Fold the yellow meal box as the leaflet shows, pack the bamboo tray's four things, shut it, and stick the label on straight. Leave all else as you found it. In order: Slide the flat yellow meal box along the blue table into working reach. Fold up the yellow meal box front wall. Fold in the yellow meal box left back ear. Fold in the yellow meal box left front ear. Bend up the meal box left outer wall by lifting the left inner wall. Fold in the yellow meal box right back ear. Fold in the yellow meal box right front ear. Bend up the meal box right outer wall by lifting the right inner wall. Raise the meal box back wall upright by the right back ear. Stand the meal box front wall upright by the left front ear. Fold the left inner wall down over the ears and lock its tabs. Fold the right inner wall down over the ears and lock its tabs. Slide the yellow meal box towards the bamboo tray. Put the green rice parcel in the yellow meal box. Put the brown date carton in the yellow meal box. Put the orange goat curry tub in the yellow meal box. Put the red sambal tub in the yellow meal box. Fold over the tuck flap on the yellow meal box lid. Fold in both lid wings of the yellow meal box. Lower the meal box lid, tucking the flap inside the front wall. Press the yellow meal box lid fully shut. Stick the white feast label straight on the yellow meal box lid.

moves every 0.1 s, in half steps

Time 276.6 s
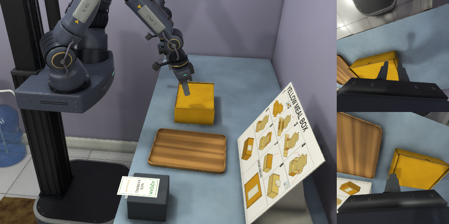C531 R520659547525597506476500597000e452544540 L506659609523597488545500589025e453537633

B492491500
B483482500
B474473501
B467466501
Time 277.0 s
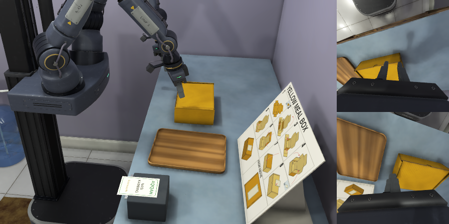C531 R514659543525597506476500597000e445544533 L501659604523597488545500589025e445537627

B462460500
B459457500
B457455501
B459456501
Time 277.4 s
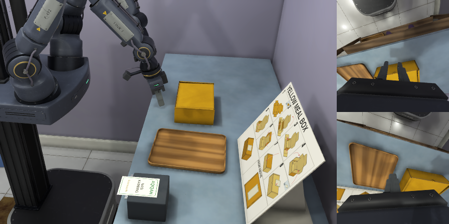C531 R495659527525597506476500597000e425544517 L481659588523597488544500590025e425537610

B462459500
B466464500
B472471501
L501500504 B480479501
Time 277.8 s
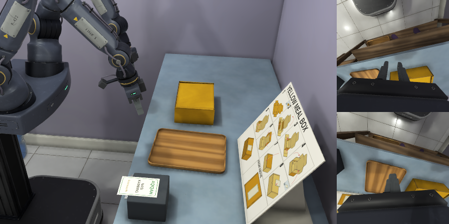C531 R477659511526596506476500597000e409544502 L463659572523597489544500590025e408537596

B488488500
R500500503
hold
hold
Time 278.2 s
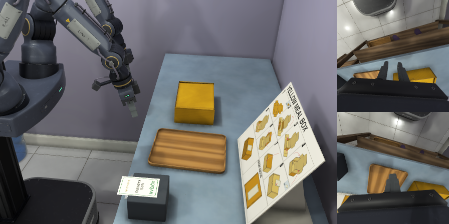C531 R472659507525597506476500597000e405544500 L459659569523597489544500590025e405537593

hold
hold
hold
hold
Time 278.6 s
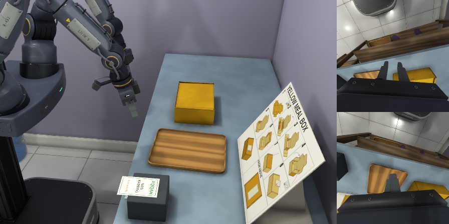C531 R472659507525597506476500597000e405544500 L459659569523597489544500590025e405537593

R487508465498480484526
R473516431495462469500
R467518416491458463500
R469516419487462460500
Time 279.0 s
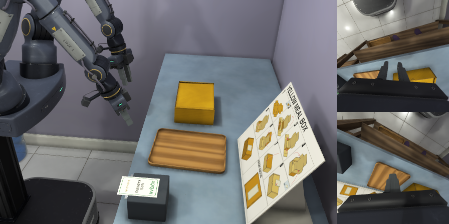C531 R469662498538592509459508591000e401543483 L459659569523597488544500590025e405537593

R474514425484470460500
R476514429484474460500
R475512430482478461500
R473510428478482462500
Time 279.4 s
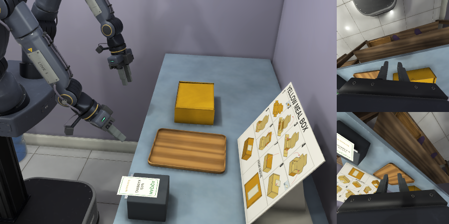C531 R462666479564576509446536576026e398548464 L459659569523597489544500590025e405537593

R476510431475486461500
R479510432472488461500
R479510432469488463500
R481508432467490464500
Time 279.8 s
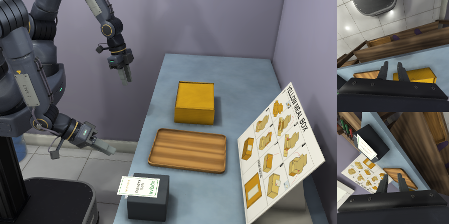C531 R457668464582557503453566559026e402557454 L459659569523597489544500590025e405537593

R485508434465492464500
R487512433461494466500
R493514431456494465500
R501516433454494466500
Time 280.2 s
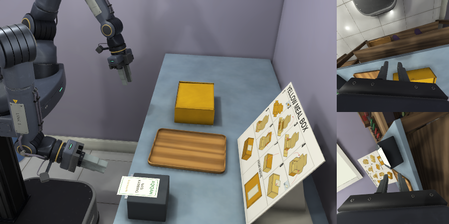C531 R454671449594533495470590532026e408574445 L459659569523597489544500590025e405537593

R518518446452496468500
R529518462453496472500
R521510481471498484500
R507502493488500494500
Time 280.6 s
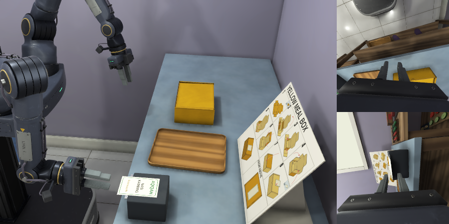C531 R459675439599513491487599502026e412590441 L459659569523597489544500590025e405537593

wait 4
R500498503
hold
R500498503
hold
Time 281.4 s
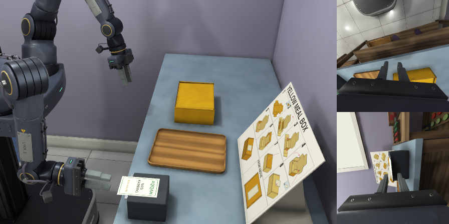C531 R459675439599512491488599501026e413591441 L459659569523597489544500590025e405537593

hold
R514498500
R529498496
R535498497
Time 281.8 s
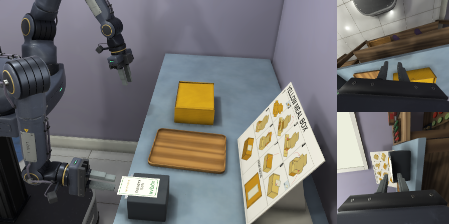C531 R464675439599512491488599501026e413590442 L459659569523597489544500590025e405537593

R534498496
R532498497
R532498497
R519500499
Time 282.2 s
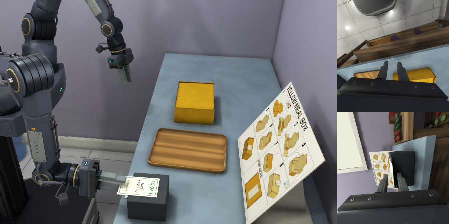C531 R471675437599512491488599501026e415590444 L459659569523597489544500590025e405537593

hold
hold
R498496501500500500474
hold
R498498501
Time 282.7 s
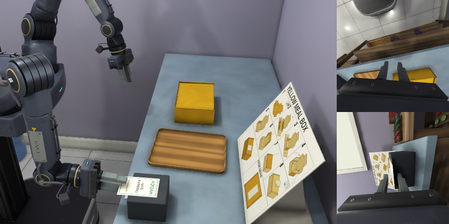C531 R471675437599512491488599501026e415590444 L459659569523597489544500590025e405537593

hold
hold
hold
hold
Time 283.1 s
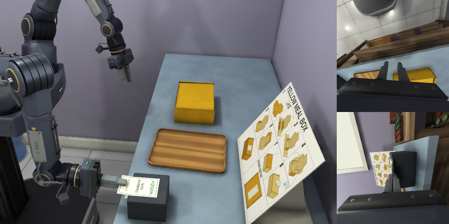C531 R471675437599511491489599501000e415590444 L459659569523597489544500590025e405537593

hold
hold
R485490503 L498490538
R473476504 L499484574
R462464505 L497494600
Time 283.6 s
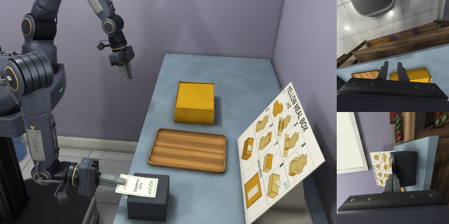C531 R469673438599512491488599501000e414587444 L459658577523597489544500590025e403536600

R468456503 L497510596500498500500
R471448504 L500510562
R470436506 L501504522
R492424516 L498500501
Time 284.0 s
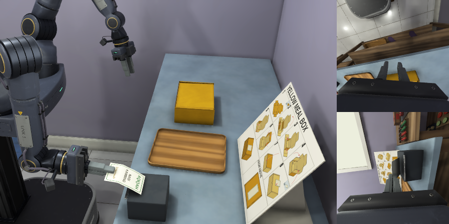C531 R462662438599513491488599501000e409576445 L459659590523597489544500590025e404537609

R519416531
R538418547
R542428549
R526458530
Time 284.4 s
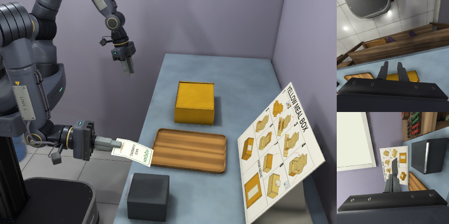C531 R469645447599513491487599501000e403560454 L459659590523597489544500590025e404537608

R508482511
hold
R497500500
hold
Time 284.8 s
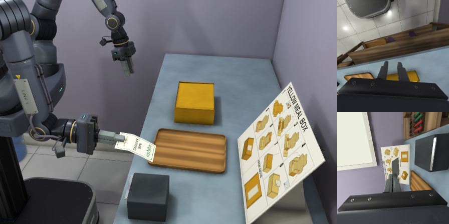C531 R470643448599512491488599501000e403558455 L459659590523597489544500590025e404537608

hold
hold
R497500500
hold
